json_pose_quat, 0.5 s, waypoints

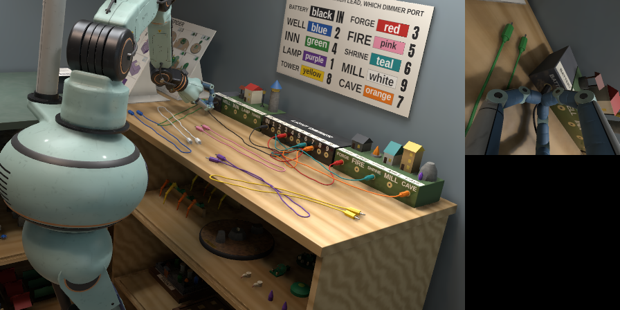R 576 461 32, 87 6 -50, 31 -85 43, 1, tips 0 -10 133, 5 3 131, -9 6 133. Base. Camera -436 -1158 539, 54 77 -34, 84 -54 11
{"arm": {"position": [0.576, 0.461, 0.032], "rotation": [0.114, 0.828, 0.253, 0.488], "gripper": 0.001, "thumb": [0.000, -0.010, 0.133], "index": [0.005, 0.003, 0.131], "middle": [-0.009, 0.006, 0.133]}, "base": [0.000, 0.000, 0.000]}

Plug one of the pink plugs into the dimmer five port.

{"arm": {"position": [0.577, 0.462, 0.031], "rotation": [0.114, 0.827, 0.253, 0.488], "gripper": 0.027, "thumb": [0.000, -0.022, 0.133], "index": [0.018, 0.010, 0.133], "middle": [-0.019, 0.011, 0.133]}, "base": [0.000, 0.000, 0.001]}
